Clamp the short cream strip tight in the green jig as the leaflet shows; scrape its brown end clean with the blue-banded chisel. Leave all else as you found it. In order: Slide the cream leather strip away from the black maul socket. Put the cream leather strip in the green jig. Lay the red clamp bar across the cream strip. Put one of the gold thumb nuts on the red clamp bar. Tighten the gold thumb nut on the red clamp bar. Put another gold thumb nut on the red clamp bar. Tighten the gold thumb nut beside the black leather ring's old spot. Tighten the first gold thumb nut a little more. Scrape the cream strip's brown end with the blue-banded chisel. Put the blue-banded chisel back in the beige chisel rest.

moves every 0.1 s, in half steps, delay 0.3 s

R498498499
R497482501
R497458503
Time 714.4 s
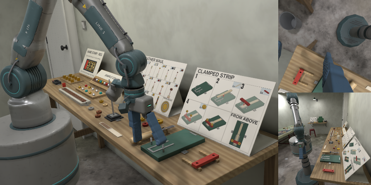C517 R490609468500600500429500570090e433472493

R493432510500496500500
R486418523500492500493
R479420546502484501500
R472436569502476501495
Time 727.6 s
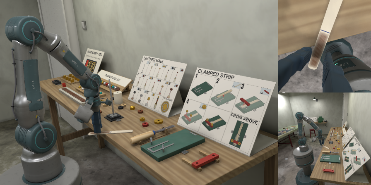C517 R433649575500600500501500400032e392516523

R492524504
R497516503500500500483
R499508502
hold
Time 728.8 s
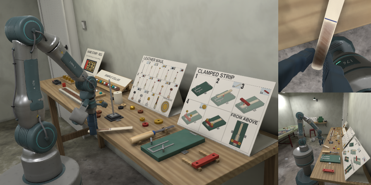C517 R430647577500600500499500400025e390516521

R591466472497562503500
R598486468497568501500
R601498467497570501500
R601500467497570501500
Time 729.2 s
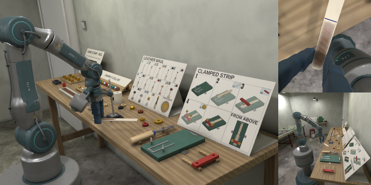C517 R443634573498600500468499405025e388516518

R602500470497570501500
R602500470497570501500
R602500470497572501500
R600500469499572502500
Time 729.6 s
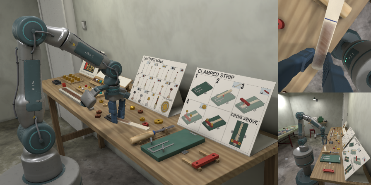C517 R468634566495600500421496439025e400517524

R602500470500570500500
R603500468500570500500
R602498470500570500500
R600498471502570501500
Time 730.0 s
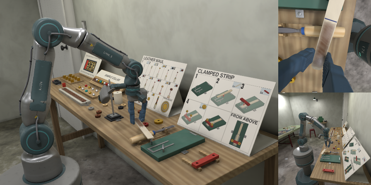C517 R487634561493600502402494481025e415521528

R600498471502570501500
R600500469502570501500
R601500472502570501500
R599500473503568499500
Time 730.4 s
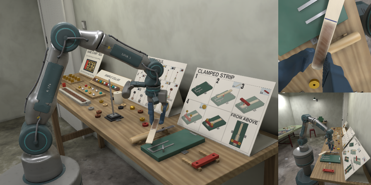C517 R509634555494600507406492533025e430527528

R588510474503562499500
R574524478503552499500
R544536489501530496500
R513538498499510496500
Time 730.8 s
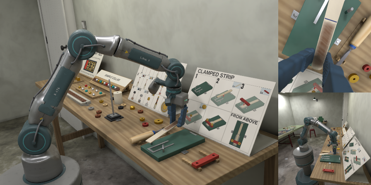C517 R532636548497599511438489577025e445536526

R497524501499502497500
hold
hold
hold
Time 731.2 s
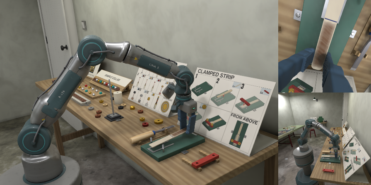C517 R536642547499599511445490583025e450540526

hold
hold
R496496501
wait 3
R503508505502502501500
R506516508
R506518506
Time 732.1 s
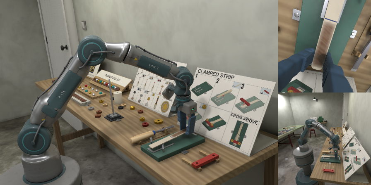C517 R536642547499599511445490583025e450540526

R501510503501500498500
R496502499501498498500
R492498498501494498500
R494498498492496491500
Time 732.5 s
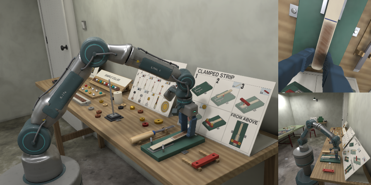C517 R538646549499599512446489583025e453542526

R499498497486500485510
R498496499489500488506
hold
hold
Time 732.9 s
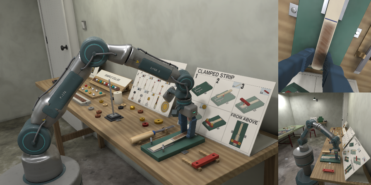C517 R537646548503600508444494583025e450540527

hold
hold
R496474499
R498448493
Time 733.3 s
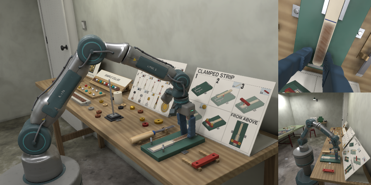C517 R537646548506600505444499583031e449539528

R502432473499500502500
R506434449501500504503
R510456423503502505500
R511482405502502507505
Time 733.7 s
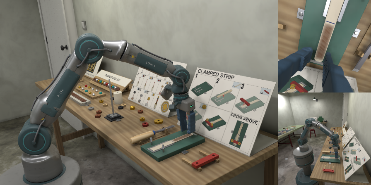C517 R537638546506600505444499583031e447537526

R513498399502500507500
R514498397500500506500
R512496397500502506500
R511498399500502506504
